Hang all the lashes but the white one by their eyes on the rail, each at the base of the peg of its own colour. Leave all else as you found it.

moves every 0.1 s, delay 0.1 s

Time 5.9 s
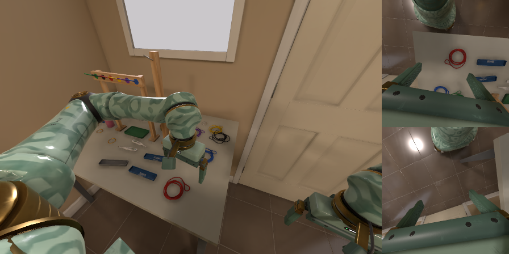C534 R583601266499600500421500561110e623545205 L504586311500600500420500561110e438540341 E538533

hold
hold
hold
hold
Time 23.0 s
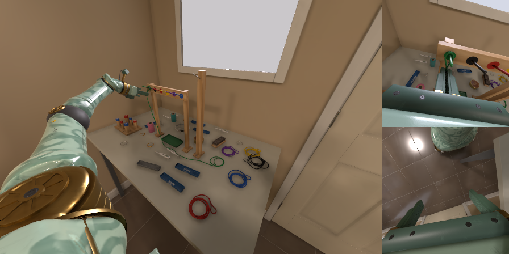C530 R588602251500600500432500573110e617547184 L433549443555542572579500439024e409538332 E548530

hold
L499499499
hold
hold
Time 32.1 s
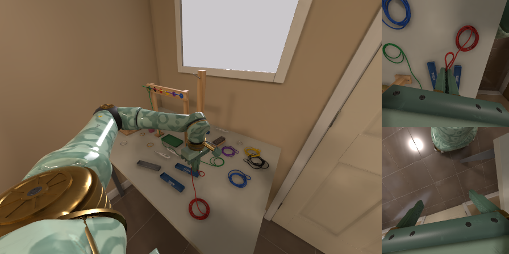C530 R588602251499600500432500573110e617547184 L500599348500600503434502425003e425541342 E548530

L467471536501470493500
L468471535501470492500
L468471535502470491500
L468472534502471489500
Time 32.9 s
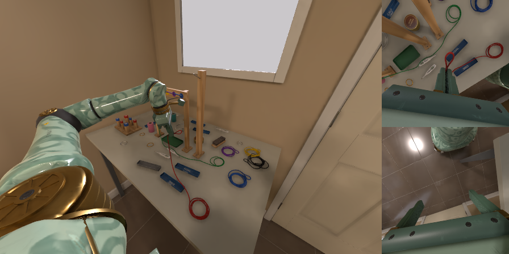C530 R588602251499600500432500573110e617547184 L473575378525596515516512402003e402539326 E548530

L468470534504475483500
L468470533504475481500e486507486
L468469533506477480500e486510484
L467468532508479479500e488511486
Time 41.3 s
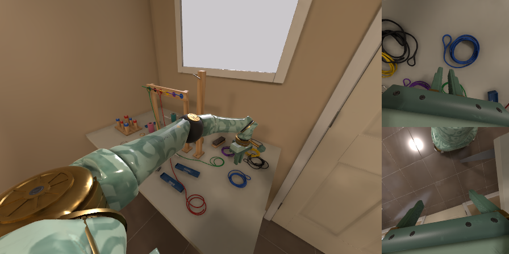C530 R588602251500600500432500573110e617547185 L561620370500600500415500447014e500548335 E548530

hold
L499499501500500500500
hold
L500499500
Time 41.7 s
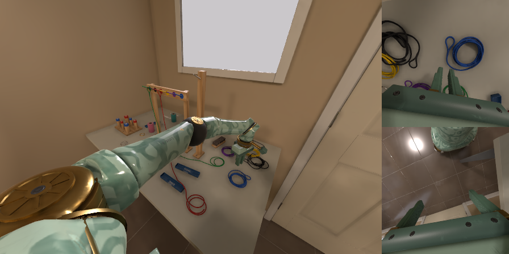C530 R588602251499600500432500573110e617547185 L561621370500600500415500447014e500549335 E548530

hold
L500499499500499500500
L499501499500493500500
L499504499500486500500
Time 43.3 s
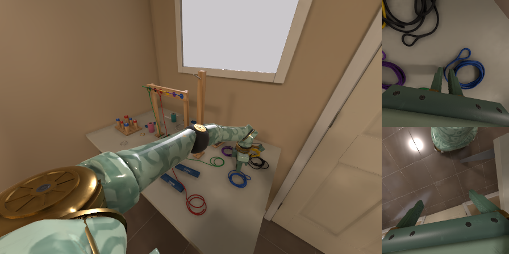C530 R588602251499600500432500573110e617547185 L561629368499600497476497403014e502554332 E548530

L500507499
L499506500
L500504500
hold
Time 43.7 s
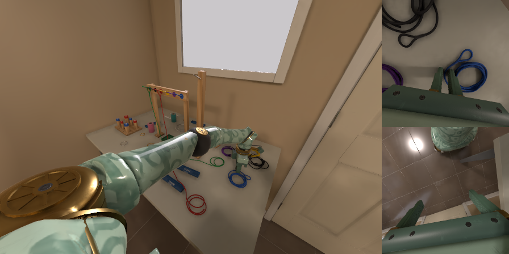C530 R588602252500600500432500573110e617547185 L561631368499600497476497403014e503556332 E548530

hold
hold
L501502499500506500500
L503502497501513499500
L506501495501519499500
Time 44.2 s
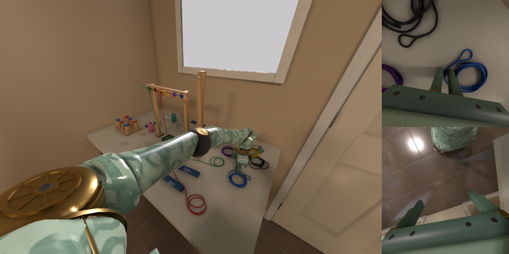C530 R588603252500600500432500573110e617547185 L561631368499600498473497404014e503556332 E548530

L507501493501523499500
L508500492501525500500
L507500493501525500500
L507500495501524500500
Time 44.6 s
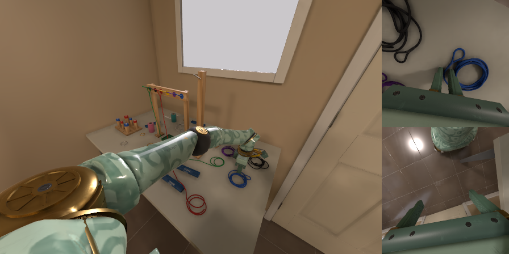C530 R588602251500600500432500573110e617547185 L563631366500600500445500416014e503555332 E548530

L506500496500523500500
L505500497500518500500
L503500498500513500486
L502500498500507500500
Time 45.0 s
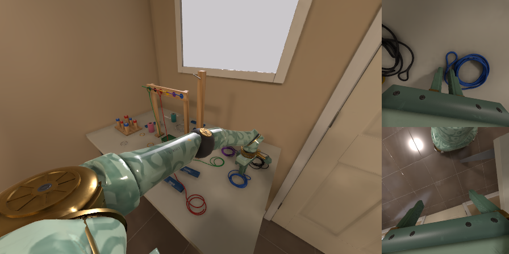C530 R588602251499600500432500573110e617547185 L566631364500600500420500440014e506556329 E548530

hold
hold
L500498500
L500487500
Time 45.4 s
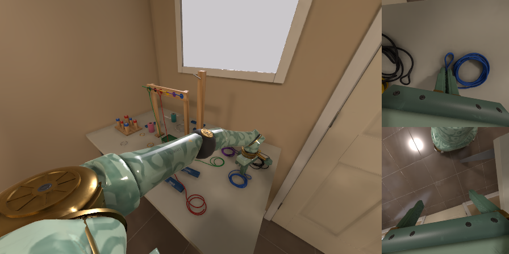C530 R588602251500600500432500573110e617547185 L566631364500600500418500443003e506556329 E548530

L499476500
L499472499
L499476499
L499486499
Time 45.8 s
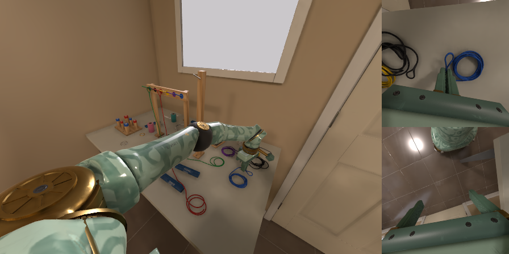C530 R588602251499600500432500573110e617547185 L566622364500600501418500443003e503549333 E548530

L499495500
hold
hold
hold
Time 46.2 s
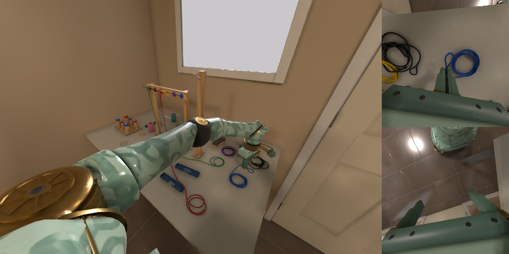C530 R588602251499600500432500573110e617547184 L566620364500600500418500443003e503548333 E548530

hold
hold
L499500499
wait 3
L488489502499494499500
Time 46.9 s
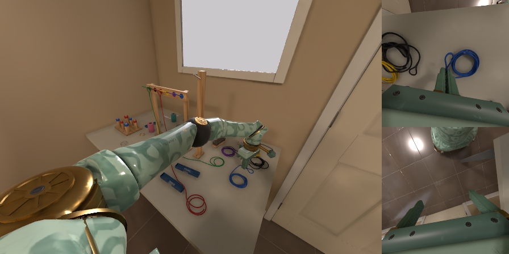C530 R588602251499600500432500573110e617547185 L566620363500600500418500443003e502548333 E548530

L474477504498488499500
L461466506497484498500
L455462506497481497500
L452460506499479495500
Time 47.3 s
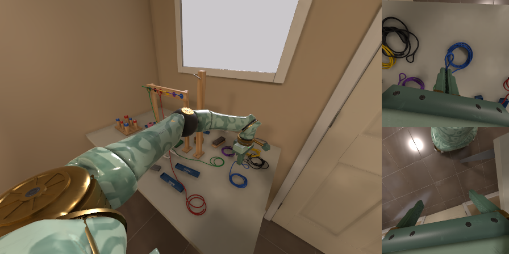C530 R588602251499600500432500573110e617547184 L555610365502600499429501429003e483539344 E548530

L451459506501479493500
L451459506503478491500
L451459507503478490500
L452460507504477487500
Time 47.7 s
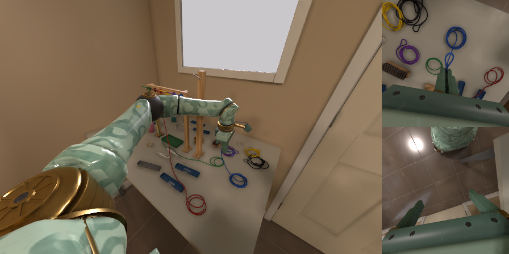C530 R588603251499600500432500573110e617547184 L537596368512599503451509413003e461533348 E548530

L454461508504476485500
L455462509504475484500
L458464510504475483500
L460466512503476482500
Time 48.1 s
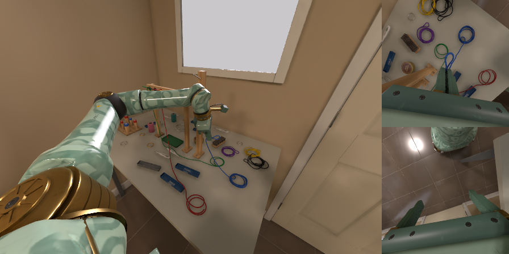C530 R588602251499600500432500573110e617547184 L518579371529594517486521403003e432532344 E548530

L461467513503476482500
L462467513503477482500
L462468512503477481500
L462469512503478480500
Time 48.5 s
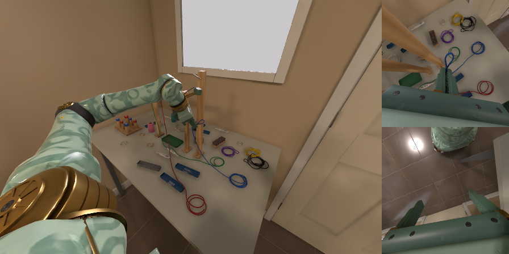C530 R588602251499600500432500573110e617547184 L502565376544583534526524407003e411538334 E548530

L462469512504478480500e470519471
L462470512505479479500e475523471
L462470512505480478500
L462471511506482477500
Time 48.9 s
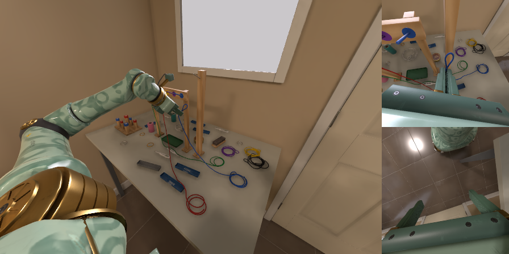C530 R588602251499600500432500573110e617546184 L483550382553563557564514424003e395547318 E548530

L464474511507484478500
L480482514506490485500
L498491517503495492500
L505496513e504501507
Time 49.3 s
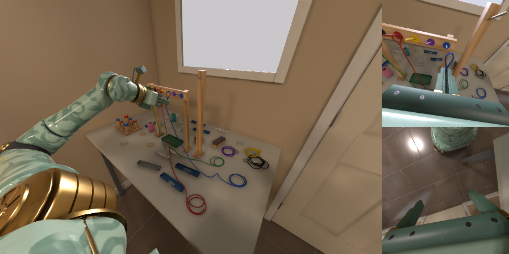C530 R588602251500600500432500573110e617547185 L472541387555543571579501439003e392553312 E548530

L502499505
hold
hold
hold
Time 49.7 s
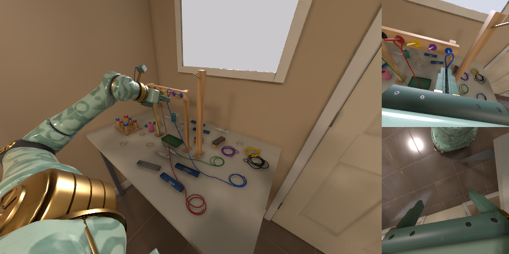C530 R588602251500600500432500573110e617547184 L473540390555542572580500439003e392553313 E548530

hold
hold
hold
L500499500
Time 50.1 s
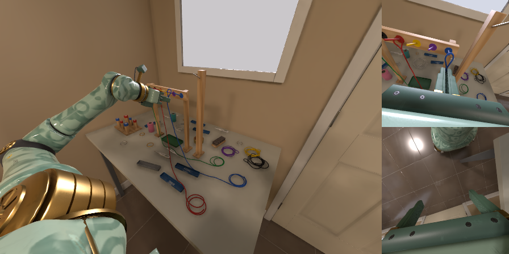C530 R588602251500600500432500573110e617547184 L473541389555542572580500439003e392553312 E548530

hold
hold
hold
hold
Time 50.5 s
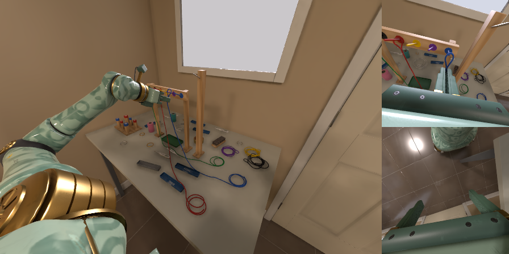C530 R588602251500600500432500573110e617547184 L473540390555542572580500439003e392553313 E548530

hold
hold
hold
hold
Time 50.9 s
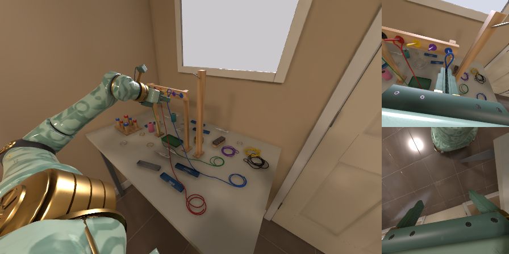C530 R588602251499600500432500573110e617547184 L473540390555542572580500439003e392553313 E548530

L504503505
L509507511
L510508514
L509507512
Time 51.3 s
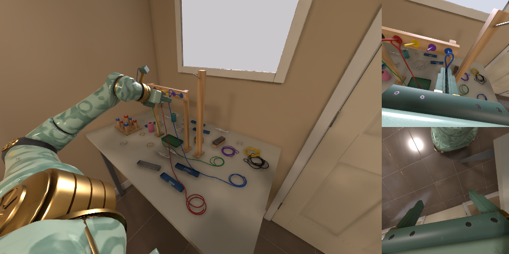C530 R588602251500600500432500573110e617547184 L476543393555543572580500439003e394552315 E548530

L508507511
L509507512
L511509514
L512510515
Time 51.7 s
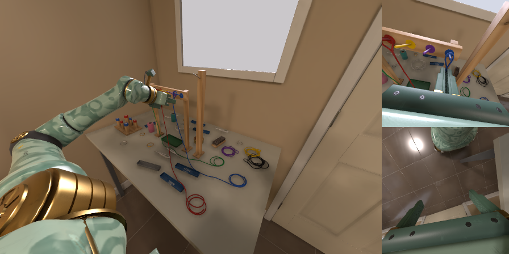C530 R588602251500600500432500573110e617547184 L479545397555542572579500439003e395550318 E548530

L509510512
L506509508501500500521
L503506503
hold
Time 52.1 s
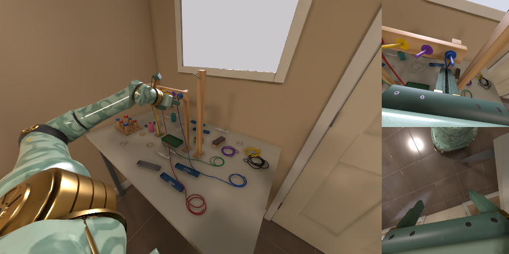C530 R588602251500600500432500573110e617547184 L483550403555542572580500439005e398548321 E548530

hold
hold
hold
hold
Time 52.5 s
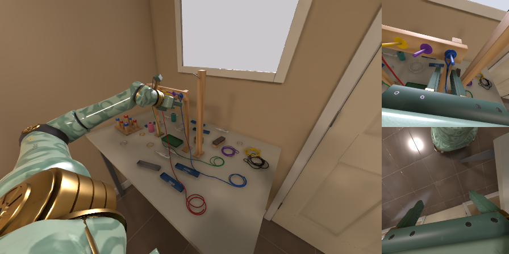C530 R588602251500600500432500573110e617547184 L483550403555542572579500439024e398547321 E548530

hold
hold
hold
hold
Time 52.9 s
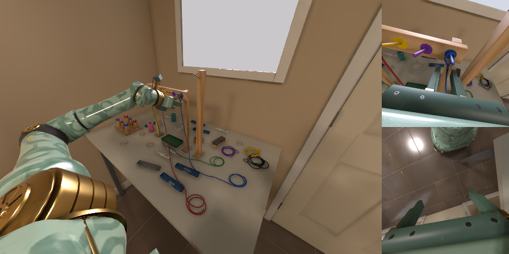C530 R588602251499600500432500573110e617547184 L483550403555542572579500439024e398547321 E548530

hold
hold
hold
hold
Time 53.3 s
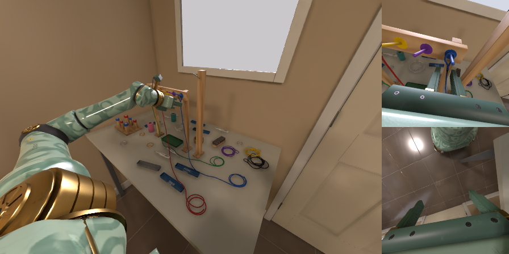C530 R588602251499600500432500573110e617547184 L483550403555542572579500439024e398548321 E548530

hold
hold
R503498496500508500460 L493494491
R506497492500518501460 L486489483e493511489
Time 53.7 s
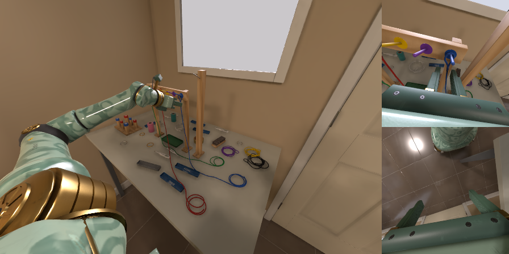C530 R588602251499600500432500573110e617547184 L483550403555542572579500439024e398547321 E548530

R509497489500525501460 L484487480
R511497487499528501460 L487489483
R512497487499530501460 L493495490
R512496487499531500476 L498498496
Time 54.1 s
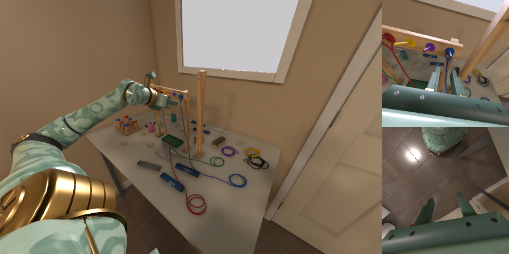C530 R592601247498600500464500593029e617548177 L477546395555542572580500439024e394552316 E548530

R511496487499531500500
R511496487499530500500 L499499500
R512497487499530500500
R512497487499530500500
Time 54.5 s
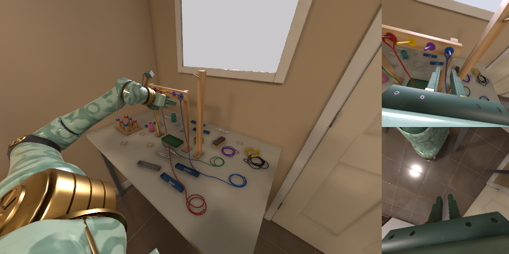C530 R597599241497600499508501600015e616548170 L477546395555542572579500439024e394552315 E548530

R511496487499531501500
R511496487499530501500
R512496487498530500500
R511496486498530500500
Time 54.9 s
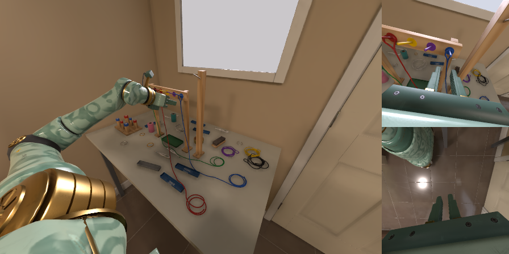C530 R602598236496600499551503586015e615549164 L477546395555542572579500439024e394552316 E548530

R511496486499531499500
R511496487499531499500
R512496487499530500500
R512496487498530500500
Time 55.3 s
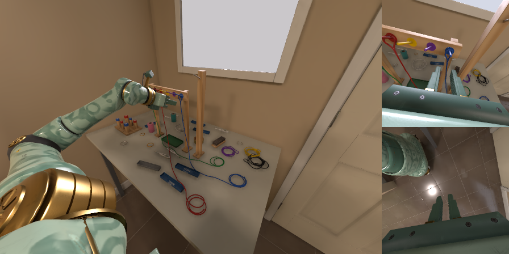C530 R607596231496600499584504555015e613549158 L477546395555542572579500439024e394552316 E548530

R512496486498530500500
R511496486499530499500
R511496486499531499500
R511496487498531499500
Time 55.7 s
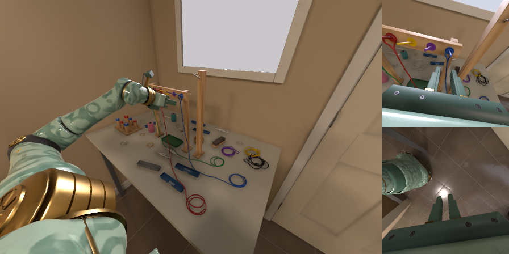C530 R612595225495600499599505513015e611548152 L477546395555542572579500439024e394552316 E548530

R512496487498530499500
R512496487499530499500
R511496486499530499500
R511496486498530500500
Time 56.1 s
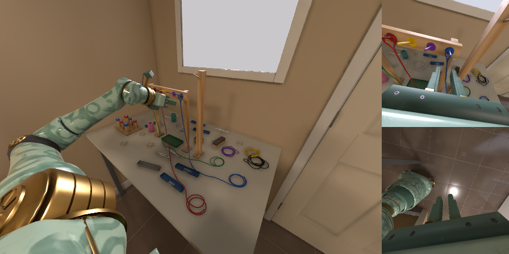C530 R617593219496600499595504468015e610547148 L477546395555542572579500439024e394552315 E548530

R512495486498530500500
R512496486499531499500
R511496486499531499500
R511496486498530499500
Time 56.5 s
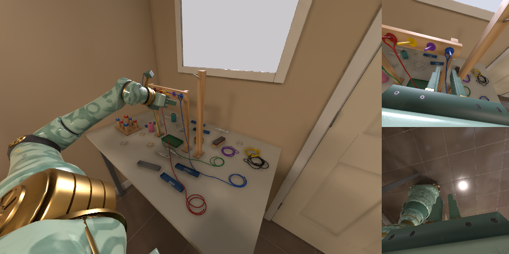C530 R622592214495600499571502430015e607546144 L477546395555542572579500439024e394552315 E548530

R511495486498530499500
R511496487499530499500
R511495487499530499500
R511495486498530499500
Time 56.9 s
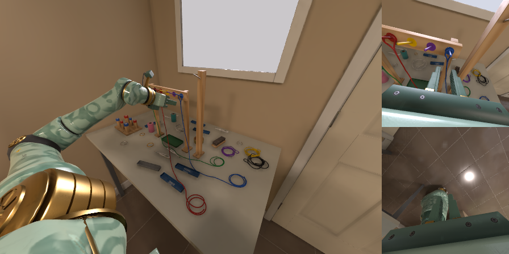C530 R627590208496600499534500406015e606545140 L477546395555542572579500439024e394552316 E548530

R511496486498530499500
R511496486499531499500
R511495485499531499500
R511495486499530499500
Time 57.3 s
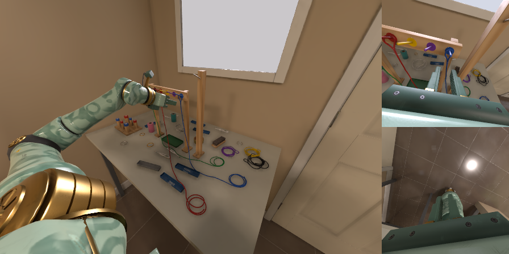C530 R632588202496600498489498401015e604544137 L477546395555542572579500439024e394552315 E548530

R511496486499530499500
R511496486499530499500
R511495486499530499500
R511495485499531499500
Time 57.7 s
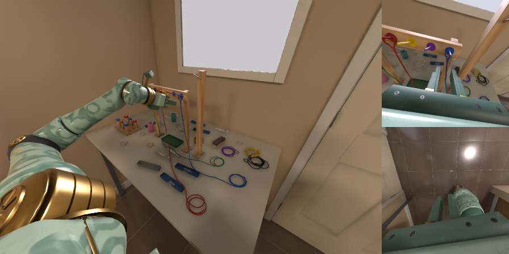C530 R636587197496600499452497412015e603543136 L477546395555542572579500439024e394552316 E548530

R511495485499531499500
R511495486499530499500
R511495486499530499500
R511496486499530499500
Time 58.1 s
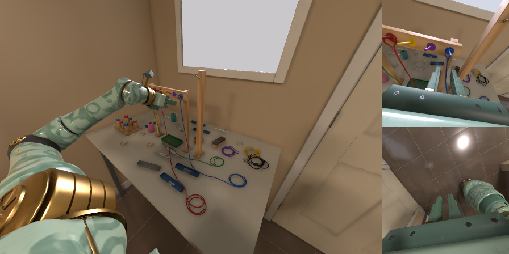C530 R642584191497600499415497447015e601542133 L477546395555542572579500439024e394552316 E548530

R511495486499530498500
R511495486499531498500
R511495485499531499500
R511495485500530499500
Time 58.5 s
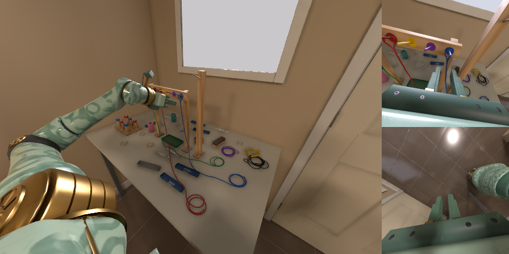C530 R647583185498600499401498489015e600541132 L477546395555542572579500439024e394552316 E548530

R511495486500530499500
R510495486500530498500
R510495486500530498500
R510496486500529499500
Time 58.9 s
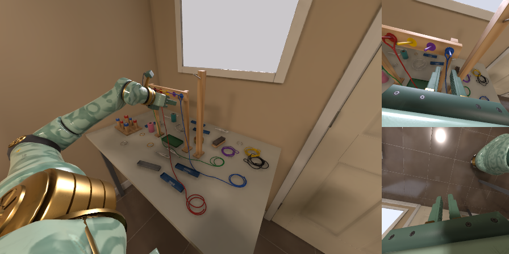C530 R651581180499600499404499528015e599540131 L477546395555542572579500439024e394552316 E548530

R509496488500524499500
R506497491500517499500
R503498495500509499500
hold
